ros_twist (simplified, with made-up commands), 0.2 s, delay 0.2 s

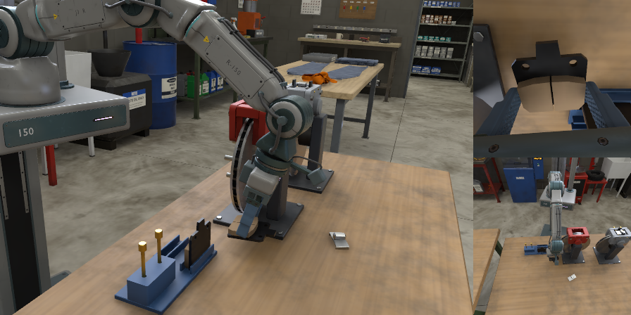R 663 118 818, -26 -10 -96, 38 -92 0, 71. Base. Camera 1093 -480 1195, -58 75 -32, 78 63 5

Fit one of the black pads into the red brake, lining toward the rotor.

twist: {linear: {x: -0.061, y: -0.104, z: 0.169}, angular: {x: 0.35, y: -1.07, z: -0.08}}
gripper: {position: 0.061}
cmd_vel: {linear: {x: 0.000, y: 0.000}, angular: {z: 0.00}}
